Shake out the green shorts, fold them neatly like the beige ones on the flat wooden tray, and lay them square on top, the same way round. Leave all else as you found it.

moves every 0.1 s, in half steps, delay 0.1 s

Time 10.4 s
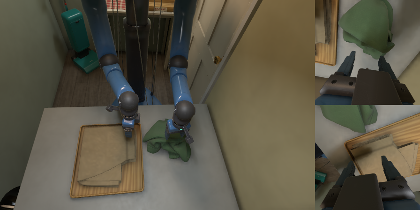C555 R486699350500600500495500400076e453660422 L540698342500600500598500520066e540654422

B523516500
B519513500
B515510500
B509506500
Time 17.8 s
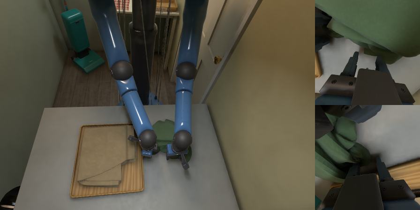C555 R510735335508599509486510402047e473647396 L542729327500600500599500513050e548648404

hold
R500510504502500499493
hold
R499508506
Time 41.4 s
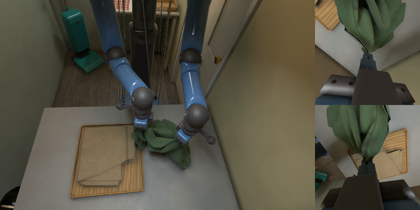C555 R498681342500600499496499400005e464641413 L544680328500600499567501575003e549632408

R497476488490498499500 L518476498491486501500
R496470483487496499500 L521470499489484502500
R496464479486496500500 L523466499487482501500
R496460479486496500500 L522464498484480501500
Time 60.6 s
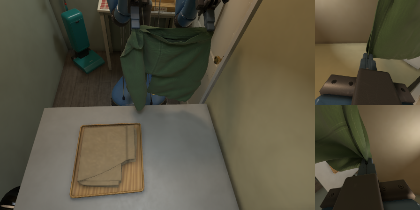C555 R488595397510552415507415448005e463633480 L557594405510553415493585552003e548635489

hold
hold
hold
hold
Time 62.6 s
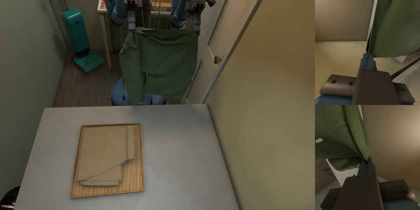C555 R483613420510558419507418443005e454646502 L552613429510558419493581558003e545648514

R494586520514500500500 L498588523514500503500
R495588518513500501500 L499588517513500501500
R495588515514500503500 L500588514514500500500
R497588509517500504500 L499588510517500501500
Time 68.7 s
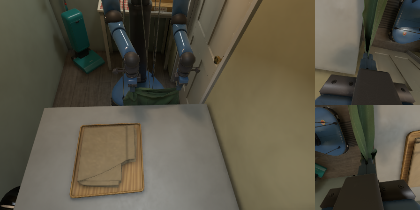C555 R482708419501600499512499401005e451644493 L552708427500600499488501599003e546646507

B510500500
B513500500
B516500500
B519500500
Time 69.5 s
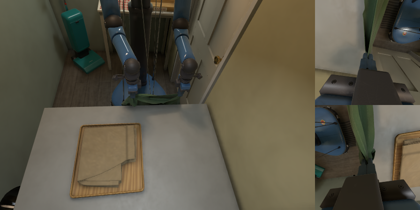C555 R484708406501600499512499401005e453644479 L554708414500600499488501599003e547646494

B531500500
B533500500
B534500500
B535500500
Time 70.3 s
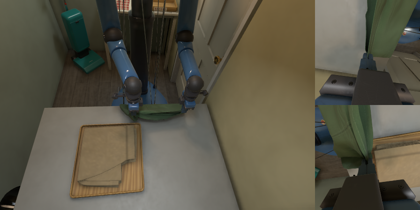C555 R487708376501600500513499401005e456644450 L557708385500600499488501599003e551646465

B533500500
B532500500
B530500500
B528500500
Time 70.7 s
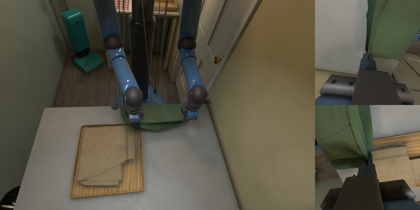C555 R489708362501600500513500401005e458643436 L559708370500600499488501599003e552646450

B526500500
B523500500
B520500500
B517500500
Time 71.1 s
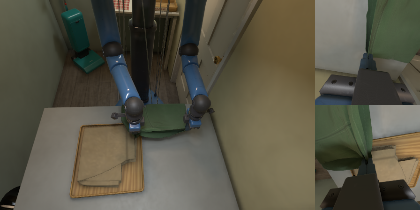C555 R490708350501600500513500401005e459643424 L560708358500600499488501599003e554646439

B514500500
B511500500
B508500500
hold
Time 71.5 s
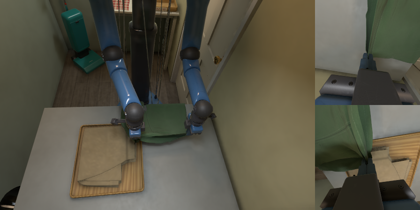C555 R491708344501600500512500401005e460643418 L561708352500600499488501599003e555646432

hold
hold
hold
hold
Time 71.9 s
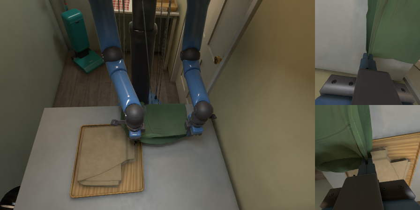C555 R491708343501600500512499401005e460643417 L561708351500600499488501599003e555646431

hold
hold
R500500500500500500500 L500500500500500500500
hold
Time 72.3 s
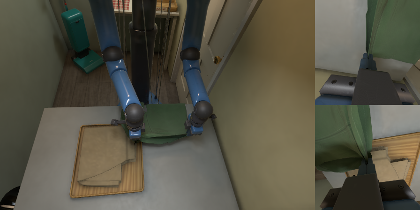C555 R491708343501600499512499401005e460643417 L561708351500600499488501599003e555646431

hold
hold
hold
hold
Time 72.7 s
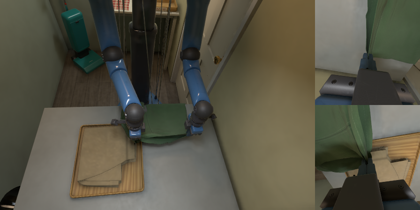C555 R491708343501600499513499401005e460644417 L561708351500600499488501599003e555646432

hold
hold
hold
hold
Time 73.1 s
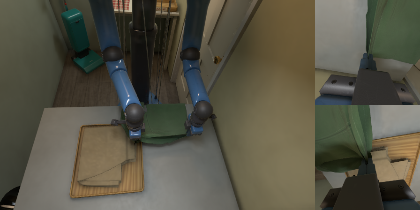C555 R491708343501600499513499401005e460644417 L561708351500600499488501599003e555646432

hold
hold
R499498498
hold
Re500508500 L500498500e500508500
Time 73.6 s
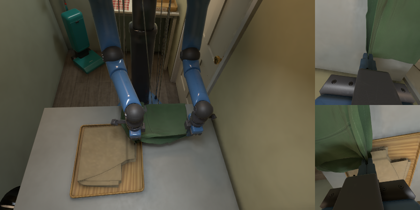C555 R491708343501600499513499401005e460644417 L561708351500600499488501599003e555646432

Re500518500 Le500518500
R498498501e500524500 L503498501e500524500
Re500528500 Le500526500
Re501532497 Le501532497
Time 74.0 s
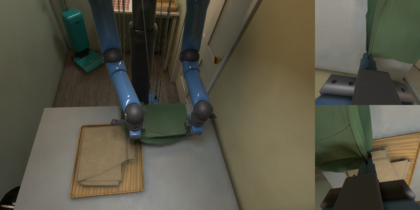C555 R491708343501600499513499401005e460647417 L561708351500600499488501599003e555649432

Re501534497 Le501536497
Re502536496 Le500536496
Re501536494 Le501536494
Re503536493 Le500536493
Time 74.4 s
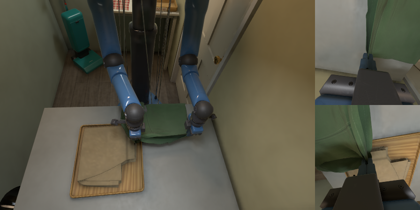C555 R491708343501600499513499401005e460657417 L561708351500600499488501599003e555659431

Re503536493 Le500536493
Re503536493 Le502536492
Re503536491 Le501536490
R499498498e503530491 Le501532490
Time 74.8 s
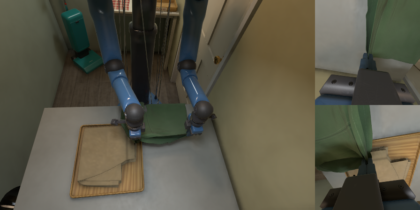C555 R491708343501600499513499401005e460665416 L561708351500600499488501599003e555667430

Re502524492 L500500500e500524493
Re503518493 Le500518493
hold
Re501508497 Le501508497
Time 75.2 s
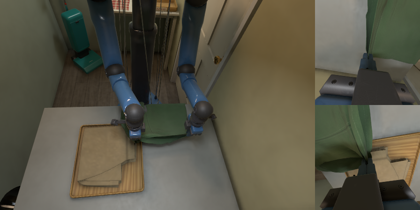C555 R491708343501600499513499401005e461669415 L561708351500600499488501599003e555671429

hold
hold
hold
hold
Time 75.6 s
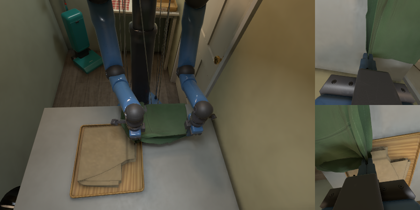C555 R491708343501600499513499401005e461670415 L561708351500600499488501599003e555672428

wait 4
R503508501 L503502501
R507516500 L503504498
R513524499 L503504498
R517528496 L503504498502500499500
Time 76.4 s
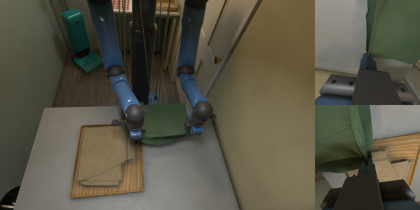C555 R492710343501600499512499401005e461670415 L561709351500600499488501599003e555672428

R521530499 L504506495
R523532499501500502500 L504506495
R527530497 L502504496
R529528498 L503504498
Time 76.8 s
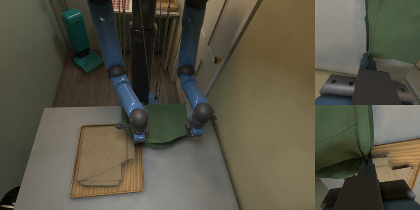C555 R496717342500600500512500401005e463669414 L562710350500600500488500599003e555671427

R531526499 L505504497
R532524498 L505504497
R536520496 L503502498
R536518496 L503502498
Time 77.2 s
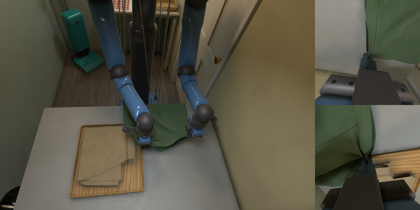C555 R504723342499600500512500401005e467667412 L563711349500600500488500599003e556671427

R537516498 L503502498
R538514497 L505504497
R539514498 L504504495
R539512501 L502502496
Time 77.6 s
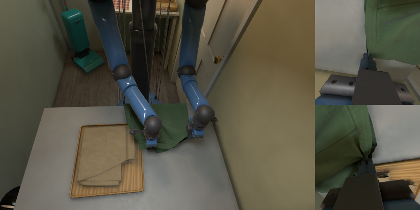C555 R511727341499600500512500401005e471665410 L564712349500600500488500599003e556671427

R539512501 L503502498
R539510501 L505502497
R536506500 L505502497
R536504500 L503502498
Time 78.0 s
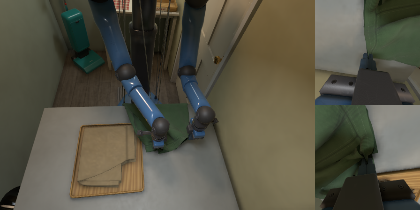C555 R521730341499600500512500401005e477660407 L565712348500600500488500599003e556671426

R529504500 L503502498
R522502500
R511502502
R503500501 L500500500
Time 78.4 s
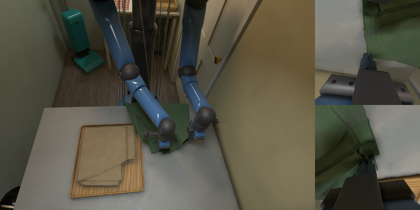C555 R526730342499600500512500401005e480658405 L565713348500600500488500599003e556670426

hold
hold
hold
hold
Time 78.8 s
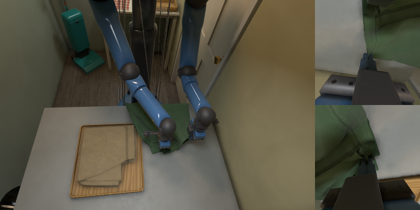C555 R527730342500600500512500401005e480658405 L565713348500600500488500599003e556670426

hold
hold
hold
hold
hold
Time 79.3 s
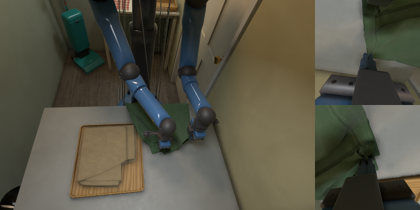C555 R527730342500600500512500401005e480658405 L565713348500600500488500599003e556670426

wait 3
R500500500500500500510
R500500500500500500507
hold
R500498500
R500498500502500499520
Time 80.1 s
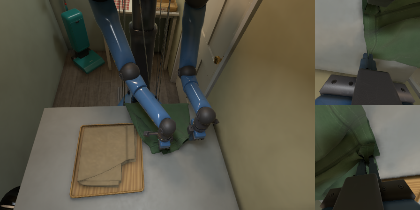C555 R527730342500600500512500401012e480658405 L565713348500600500488500599003e556670426

R500496500
R500494500500500500530
R496486498
R492478495500500500538
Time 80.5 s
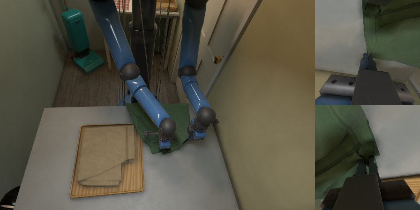C555 R527729341500600500513500401018e480657405 L565713348500600500488500599003e556670426

R489476490500502500500
R485482488
R480488487500502500500
R475496487500502500500
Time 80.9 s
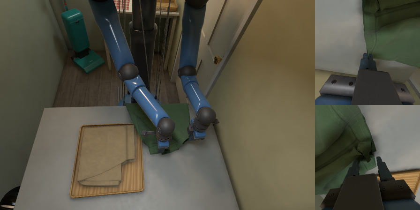C555 R523725339500600500511500401050e478658404 L565713348500600500488500599003e556670426

R472500490500504500500
R473500491
R477500494500502500500
R481500493
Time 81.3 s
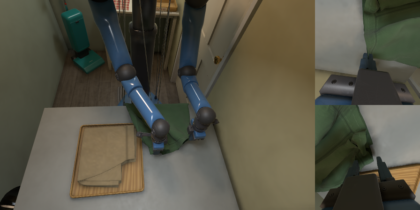C555 R517725337500600500509500400050e475659404 L565713348500600500488500599003e556670426

R490500495
hold
R500498500
hold
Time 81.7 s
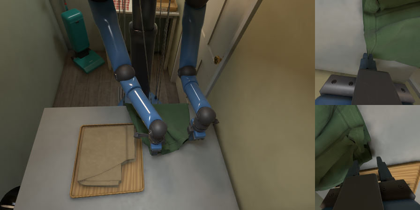C555 R516725336500600500509500400050e475659404 L565713348500600500488500599003e556670426

hold
hold
hold
R498500501500508500500
R498500501502516499500
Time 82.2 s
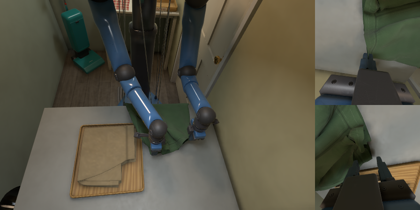C555 R516725336500600500508500400050e475659404 L565713348500600500488500599003e556670426

R498500501502522499500
R497500499502528499500
R496500500502530499500
R497498499502530499500
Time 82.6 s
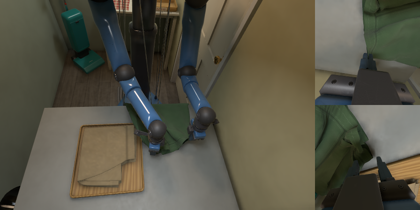C555 R515725336501600501490501401050e474659404 L565713348500600500488500599003e556670426

R498500501503532498500
R498500501503532498500
R497500502502532499500
R497500502502532499500
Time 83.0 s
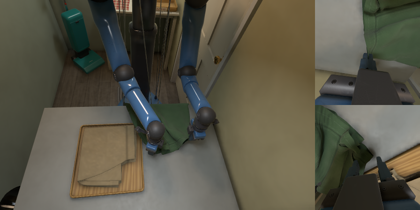C555 R515725336503600503466504406050e474659404 L565713348500600500488500599003e556670426

R498502501502530499500
R498500501502530499500
R498500501503532498500
R497500499503532498500
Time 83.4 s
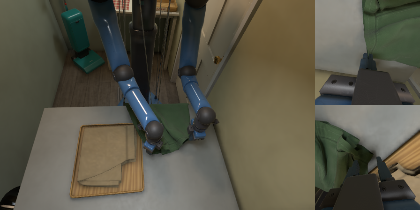C555 R514725336505600504442506419050e473660404 L565713348500600500488500599003e556670426

R497502499502530499500
R498502501502530499500
R500502500503532498500
R500500500503532498500
